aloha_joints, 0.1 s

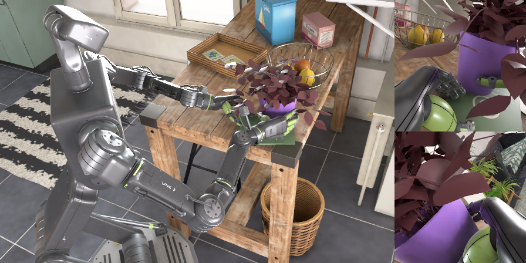R joints 47 28 -63 90 160 31 -30, 637 -12 67, 49 84 -24, 87 -48 11, 96, tips 14 -15 121, 20 109 123, 4 109 123, -12 104 121, -28 103 103. L joints 38 38 -61 113 -4 -49 119, 541 49 27, 43 -71 -56, -90 -40 -18, 44, tips 15 -15 125, 21 -73 126, 4 -74 125, -13 -88 122, -34 -117 92. Torso joints 408. Camera 140 -993 949, 15 74 -66, 95 -28 -10
[0.664, 0.669, -1.057, 1.977, -0.064, -0.861, 2.083, 0.46, 0.015, -0.015, 0.125, 0.021, -0.073, 0.126, 0.004, -0.074, 0.125, -0.013, -0.088, 0.122, -0.034, -0.117, 0.092, 0.817, 0.485, -1.108, 1.573, 2.794, 0.546, -0.516, 1.00, 0.014, -0.015, 0.121, 0.020, 0.109, 0.123, 0.004, 0.109, 0.123, -0.012, 0.104, 0.121, -0.028, 0.103, 0.103, 0.408]

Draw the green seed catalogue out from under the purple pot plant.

[0.656, 0.667, -1.056, 1.977, -0.074, -0.864, 2.086, 0.45, 0.009, -0.017, 0.121, 0.021, -0.074, 0.126, 0.004, -0.074, 0.125, -0.013, -0.087, 0.122, -0.034, -0.118, 0.092, 0.818, 0.485, -1.109, 1.575, 2.797, 0.548, -0.517, 0.98, 0.017, -0.010, 0.122, 0.021, 0.106, 0.124, 0.004, 0.109, 0.123, -0.012, 0.105, 0.121, -0.028, 0.103, 0.103, 0.408]
